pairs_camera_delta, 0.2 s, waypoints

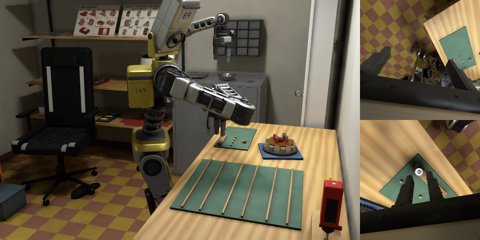R 185 59 1716, 1 95 30, -65 -22 73, 26. L 226 -333 2004, 1 95 30, 46 26 -85, 110. Base. Camera 640, -1 -95 -30

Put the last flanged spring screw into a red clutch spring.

R: position x=+2 y=+17 z=+5 rotation rx=+0.1 ry=-0.1 rz=+0.1 | L: position x=+0 y=+0 z=-1 rotation rx=+0.2 ry=+0.3 rz=+0.1 | base forward=+0 left=+0 turn_left=+0.0
